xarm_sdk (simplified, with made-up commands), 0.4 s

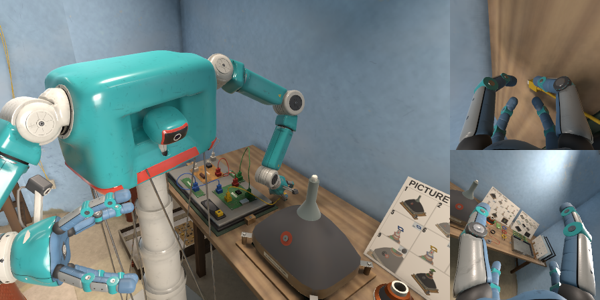R 439 -319 502, 53 84 -7, 85 -53 1, 126, tips 0 -73 123, 72 0 123, 0 72 123, -72 0 123. L 198 522 28, -4 72 -69, 73 -45 -51, 39, tips 0 26 123, 26 0 123, 0 -26 123, -25 0 123. Base. Camera 742 -454 801, -59 65 -47, 74 67 0
right.set_servo_cartesian([439.2, -318.5, 502.1, 174.8, -85.9, 63.1])
right.set_gripper_position(850)
right.move_thumb(0.0, -72.6, 123.2)
right.move_index(72.4, 0.0, 123.3)
right.move_middle(0.0, 72.4, 123.3)
right.move_ring(-72.4, 0.0, 123.3)
left.set_servo_cartesian([198.2, 521.7, 28.2, -143.3, -30.8, 37.3])
left.set_gripper_position(260)
left.move_thumb(0.0, 26.0, 122.9)
left.move_index(26.0, 0.0, 123.0)
left.move_middle(0.0, -26.0, 123.2)
left.move_ring(-25.4, 0.0, 122.9)
base.move(0.0, 0.0, 0.0)

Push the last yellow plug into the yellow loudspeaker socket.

right.set_servo_cartesian([439.4, -318.6, 502.0, 175.2, -85.9, 62.7])
left.set_servo_cartesian([197.9, 528.5, 16.1, -143.1, -30.8, 36.8])
left.set_gripper_position(262)
left.move_thumb(0.0, 26.1, 122.9)
left.move_index(26.3, 0.0, 123.0)
left.move_middle(0.0, -26.3, 123.1)
left.move_ring(-25.5, 0.0, 122.9)
